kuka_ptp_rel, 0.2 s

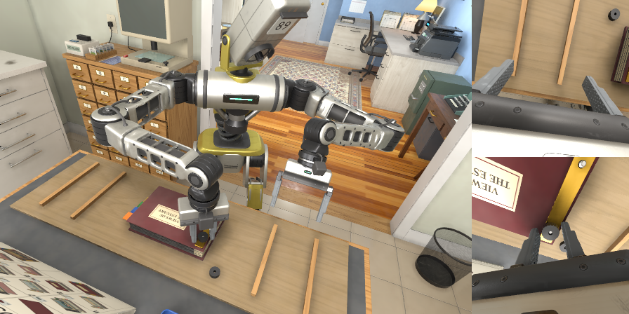R joints 91 27 -90 85 -90 90 47, 495 -108 70, 0 0 -100, -19 98 0, 35. L joints 82 47 -72 119 -107 85 45, 457 131 128, 40 -18 -90, -42 -91 0, 110. Torso joints 379. Base. Camera 911 -102 626, -80 11 -59, 7 99 9

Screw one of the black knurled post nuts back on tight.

R: PTP_REL {A1 -0.19, A2 -0.05, A3 0.29, A4 -0.17, A5 -0.12, A6 0.15, A7 -24.61}
